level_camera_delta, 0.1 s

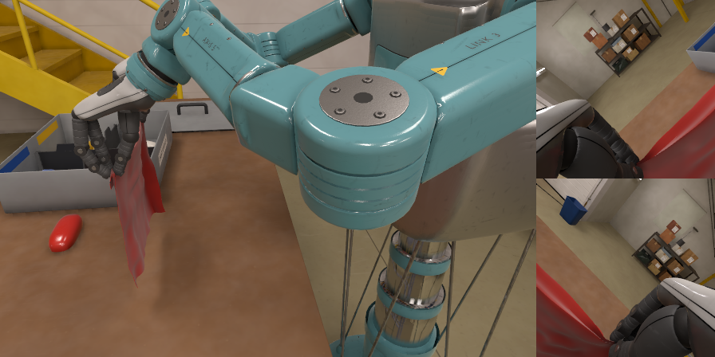R -254 238 691, -14 99 -2, -97 -14 -19, 0, tips 13 38 125, 21 52 126, 4 51 126. L -225 238 477, -14 99 -1, 99 14 9, 0, tips 14 -36 125, 17 -50 125, 4 -50 126. Base. Camera 510, 0 48 88, 100 0 0

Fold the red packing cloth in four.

R500500500500500500501t504521492i499486494m500493496 L500500500t503478492i502514494m500507497 B500500500
